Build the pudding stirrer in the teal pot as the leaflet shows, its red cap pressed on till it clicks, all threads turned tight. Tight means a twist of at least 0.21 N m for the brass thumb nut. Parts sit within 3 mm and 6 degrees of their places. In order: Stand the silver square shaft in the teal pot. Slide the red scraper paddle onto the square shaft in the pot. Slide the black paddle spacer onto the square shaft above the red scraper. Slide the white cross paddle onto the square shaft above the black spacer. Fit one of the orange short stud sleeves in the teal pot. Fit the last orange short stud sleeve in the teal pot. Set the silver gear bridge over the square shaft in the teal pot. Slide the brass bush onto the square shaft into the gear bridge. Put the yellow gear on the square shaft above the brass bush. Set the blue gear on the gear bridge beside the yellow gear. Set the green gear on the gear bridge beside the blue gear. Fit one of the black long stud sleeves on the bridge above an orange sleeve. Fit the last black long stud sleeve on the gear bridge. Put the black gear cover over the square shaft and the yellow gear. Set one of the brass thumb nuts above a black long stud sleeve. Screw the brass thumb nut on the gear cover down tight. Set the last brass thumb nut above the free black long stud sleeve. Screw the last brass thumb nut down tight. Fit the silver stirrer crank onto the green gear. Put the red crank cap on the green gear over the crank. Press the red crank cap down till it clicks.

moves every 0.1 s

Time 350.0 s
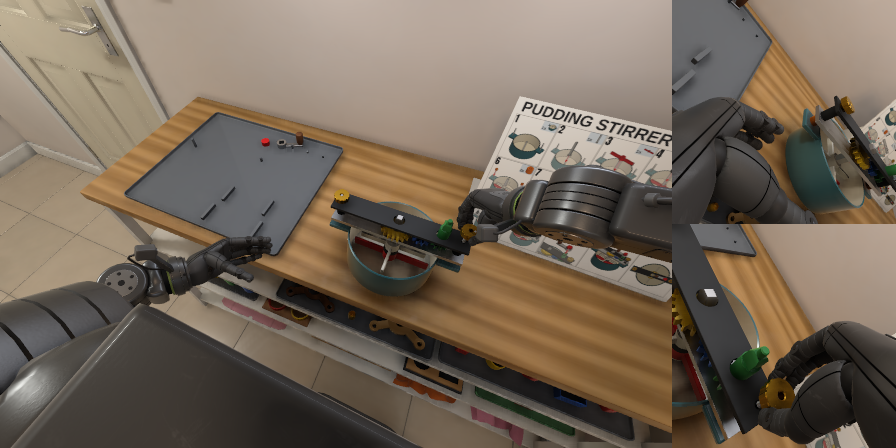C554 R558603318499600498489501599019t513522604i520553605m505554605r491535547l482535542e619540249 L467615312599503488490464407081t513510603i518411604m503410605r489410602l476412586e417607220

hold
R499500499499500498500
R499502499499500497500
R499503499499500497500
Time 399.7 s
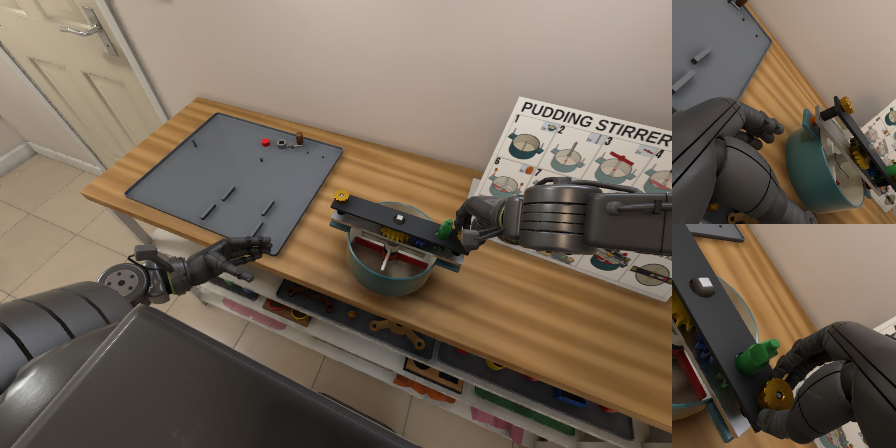C554 R558607318501600499492501600023t513521604i520557605m505557605r492533555l482533550e611527255 L467615312599503488490464407081t513510603i518411604m503410605r489410602l476412586e417607220

R500499499501479501500t500505499i500497499m500497499e512510487
Rt500515495i499492497m500492497r500501498l500500498
R500500500500503500500t501525490i498488496m500488495r500500497
R501500499500520500500t501528489i498487496m500487495l501500498
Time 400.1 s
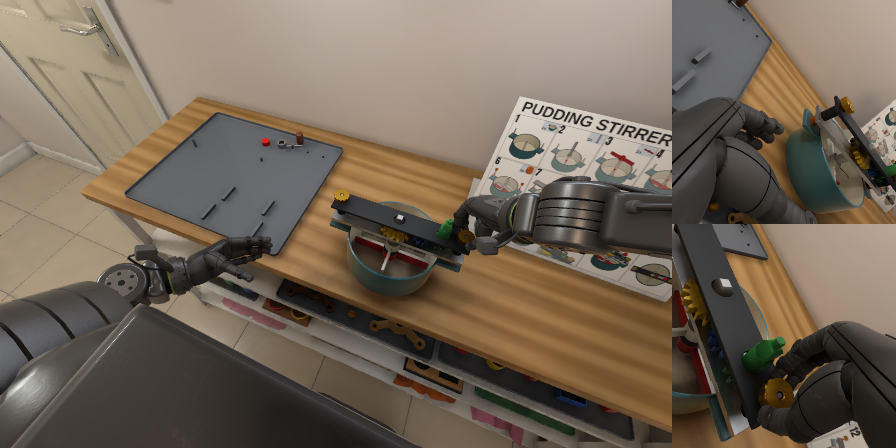C554 R558607318500600500484500599019t514523604i520555605m505556605r492534553l482533548e614529252 L467615312599503488490464407081t513510603i518411604m503410605r489410602l476412586e417607220

R501499499500539500500t501528489i498487496m499487495r500500498l501501498
R501499500500552500500r500500498e482503527
R501499499500557500500m499486494r500500498l500500498e467491536
R501499499501557499500r500500498l500500498e454474539
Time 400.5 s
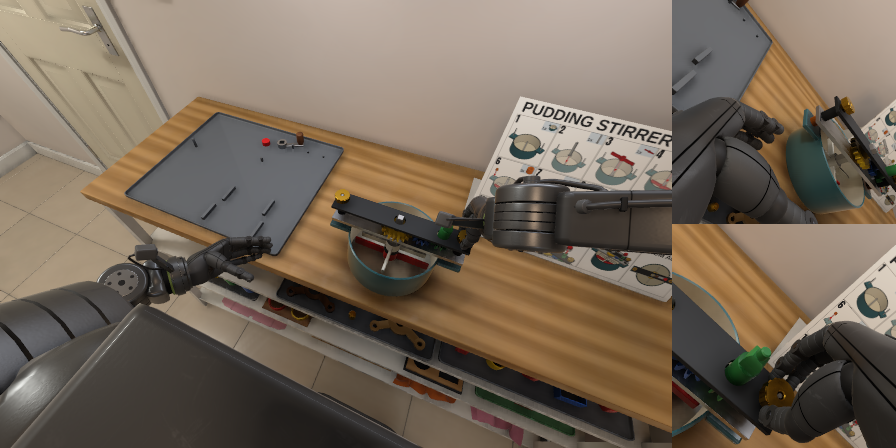C554 R558607318499600499542501591019t513524604i521554605m505555605r492534551l482533546e609530259 L467615312599503488490464407081t513510603i518411604m503410605r489410602l476412586e417607220

R501499499500557499500e443465538
R502499498500558499500r500500498l500500498e436462534
R502499498500555499500e437467528
R502499498501539499500e454478517
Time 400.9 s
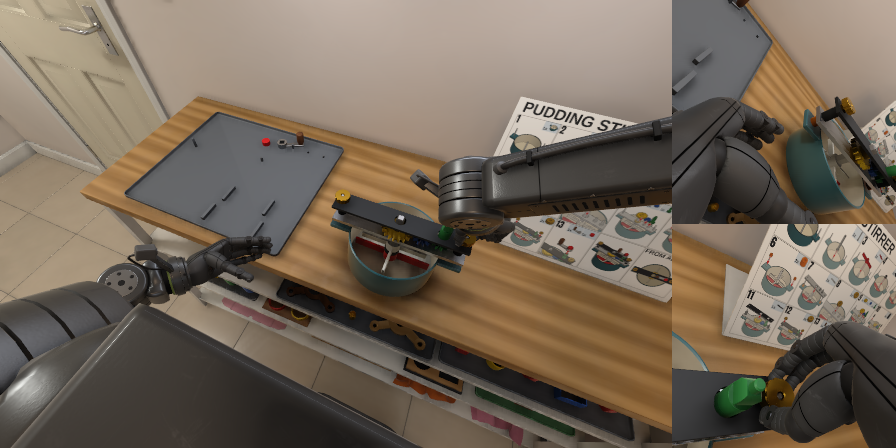C554 R559607318500600499589501546019t512524604i521554605m505555605r492534549l482533544e590518271 L467615311599503488490464407081t513510603i518411604m503410605r489410602l476412586e418607219

Rr500501499l500501499
R502499497
R502499497500501500500
hold
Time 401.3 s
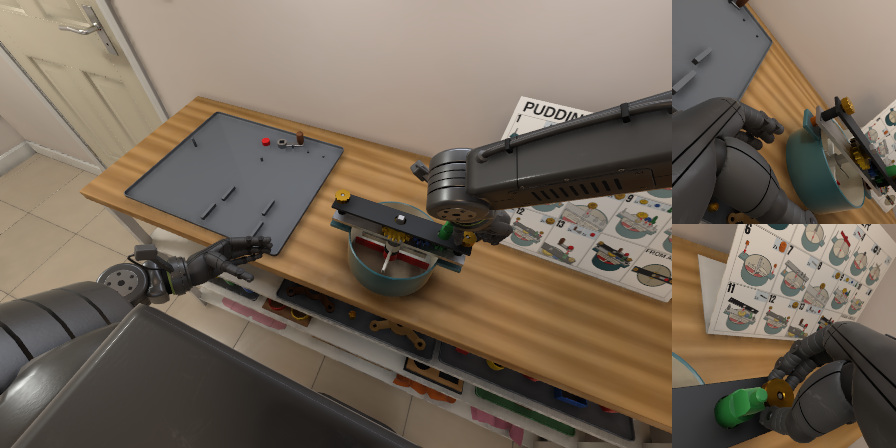C554 R559606318500600500593500536019t512523604i521554605m505555605r492535548l482534543e583515273 L467615311599503488490464407081t513510603i518411604m503410605r489410602l476412586e417606219

Rt502522492i498491497m500490496r499501499
R502499497500499500500t501508498i499497499m500496499r500501500
R502499497500495501500t500499500i500501500m500501500r500499500
R502500497500479501500t500499500i500501500r500499500
